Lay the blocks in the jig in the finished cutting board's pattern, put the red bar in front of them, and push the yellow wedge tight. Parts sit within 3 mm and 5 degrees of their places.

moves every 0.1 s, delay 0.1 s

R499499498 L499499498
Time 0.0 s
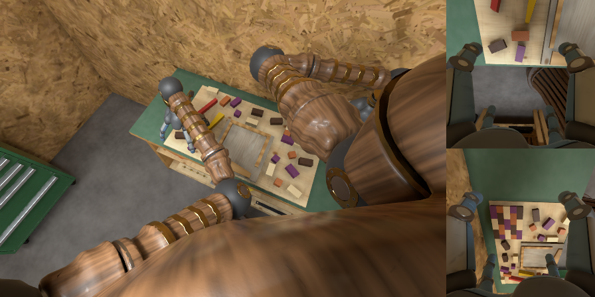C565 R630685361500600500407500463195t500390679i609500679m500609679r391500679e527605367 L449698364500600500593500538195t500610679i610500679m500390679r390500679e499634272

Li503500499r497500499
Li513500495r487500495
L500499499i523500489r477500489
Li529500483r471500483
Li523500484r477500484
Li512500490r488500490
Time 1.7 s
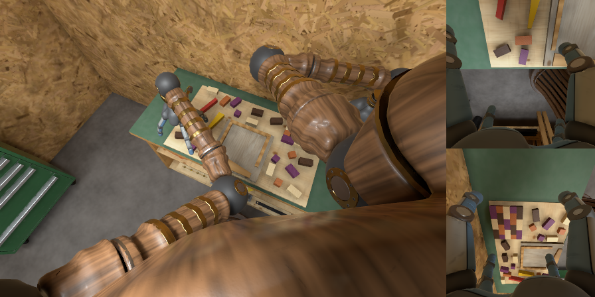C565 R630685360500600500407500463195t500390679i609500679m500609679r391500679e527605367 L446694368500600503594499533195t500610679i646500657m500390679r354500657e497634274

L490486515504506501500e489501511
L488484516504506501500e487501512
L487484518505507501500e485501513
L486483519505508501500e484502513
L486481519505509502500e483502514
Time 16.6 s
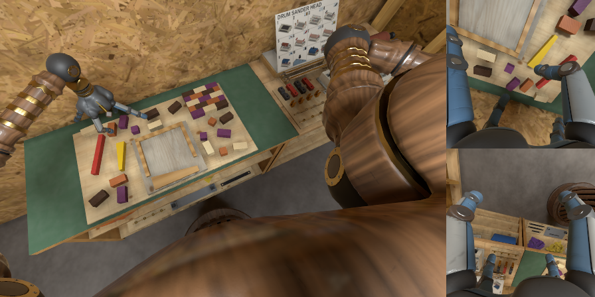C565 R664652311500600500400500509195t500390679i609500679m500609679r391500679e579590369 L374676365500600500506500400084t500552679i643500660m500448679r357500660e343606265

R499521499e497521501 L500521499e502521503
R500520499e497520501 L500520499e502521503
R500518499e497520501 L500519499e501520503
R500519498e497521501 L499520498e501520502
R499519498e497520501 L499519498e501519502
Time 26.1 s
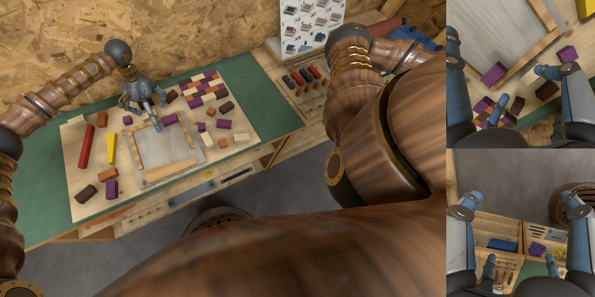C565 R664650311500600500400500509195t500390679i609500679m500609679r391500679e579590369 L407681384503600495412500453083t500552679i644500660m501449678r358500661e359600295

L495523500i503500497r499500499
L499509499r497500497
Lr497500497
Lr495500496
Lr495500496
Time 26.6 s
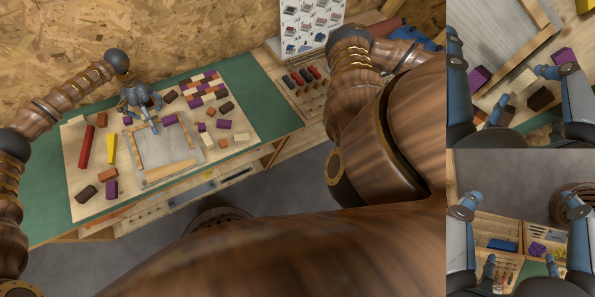C565 R664650311500600500400500509195t500390679i609500679m500609679r391500679e579590369 L403691386504600494412500453084t500552679i643500660m500448679r359500662e361603294

hold
L499501498
L499509498
L498517498500501500500
L499514498
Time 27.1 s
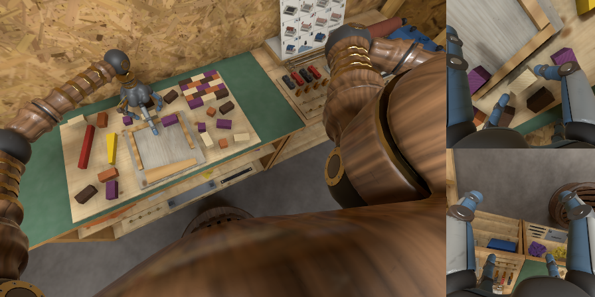C565 R664650311500600500400500509195t500390679i609500679m500609679r391500679e579590369 L402693386503600495412500453084t500552679i643500660m500448679r354500658e361604294

L499506499
hold
hold
hold
hold
L500500499t500497500i503500497m500504500
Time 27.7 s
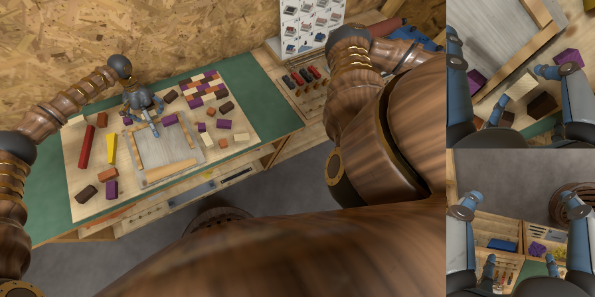C565 R664650311500600500400500509195t500390679i609500679m500609679r391500679e579590369 L402697386503600494412500453084t500552679i643500660m500448679r354500657e362606294

L500501498t500491500m500509500
Lt500488500m500513500
Lt500488500i503500497m500513500
Lt500498499i503500498m500505498r501500501
Lt500494496i499500500m500512494r504500504
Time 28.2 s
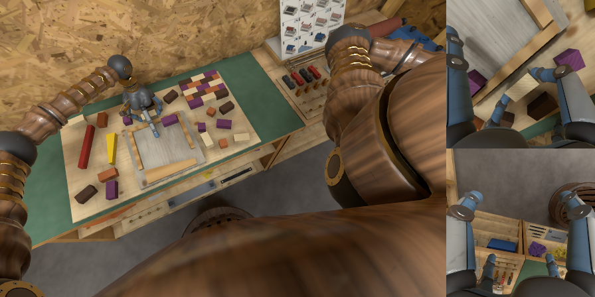C565 R664650311500600500400500509195t500390679i609500679m500609679r391500679e579590369 L402697386503600494412500453067t500543680i643500661m500455681r354500657e362606294

Lt500489494i495500504m500518491r507500506
L499497499t500488495i492500506m500517493r508500507
L499482499t500486495i492500506m500517494r508500506
L500466497i492500506r508500506e493484504
L501457488500501500500i492500505r508500506e486481497
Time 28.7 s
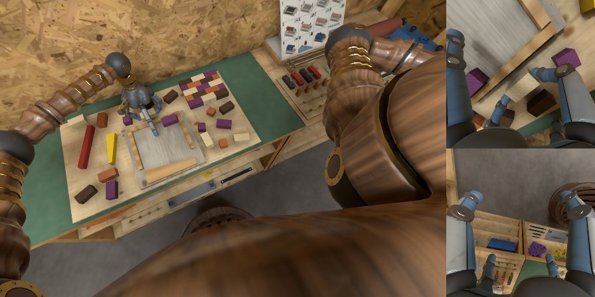C565 R664650311500600500400500509195t500390679i609500679m500609679r391500679e579590369 L402693385503600494412500453066t500543678i635500666m500457678r364500666e362605293

L503459476i492500505r508500505e481485489
L504473462500502500500i492500505
L506490452499503500500i492500505r503500502
L505505458i492500504r505500503
L503513471
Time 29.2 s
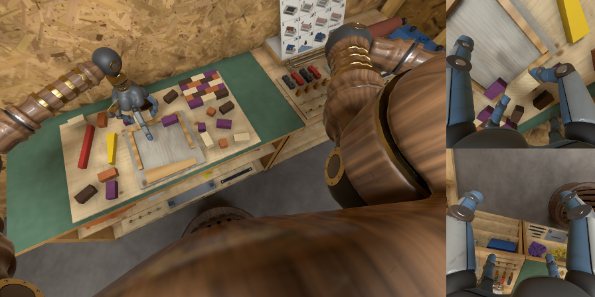C565 R664650311500600500400500509195t500390679i609500679m500609679r391500679e579590369 L405678369502600495410500456066t500543678i623500674m500457678r372500672e350600284

L503512484i496500502r502500501
L501505494i496500502r501500501
hold
L499500499
Li499500500r497500498
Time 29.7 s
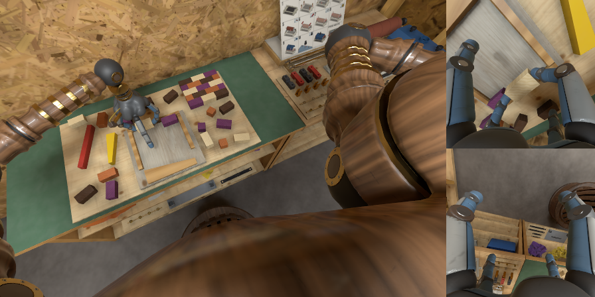C565 R664650311500600500400500509195t500390679i609500679m500609679r391500679e579590369 L405683363503600494410500456066t500543678i616500677m500457678r376500674e349604279

hold
L500501499500501499500t500489496m500515495
L500511499501500498500t500491497m500512496r500500499e502504499
L500521500501500497500t500493498m500510497r502500501e503509497
L500521501501500498500t500494498m500509498r503500502
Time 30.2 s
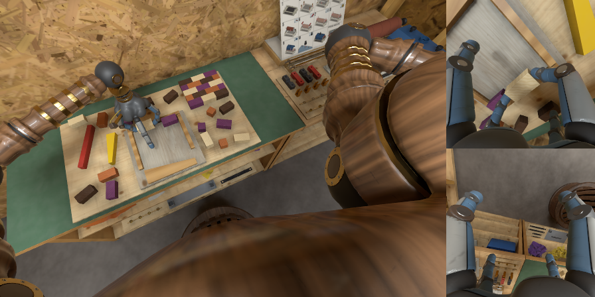C565 R664650311500600500400500509195t500390679i609500679m500609679r391500679e579590369 L406686364504600494410502457067t500543678i615500677m500457679r375500673e349605278

L500516502i501500500m500508498r505500502
L500509503t500495498i503500499m500507498r501500500
L500504502i504500498
L499500501t500496499i505500497m500507498r500500499
Li506500497m500506498r499500499
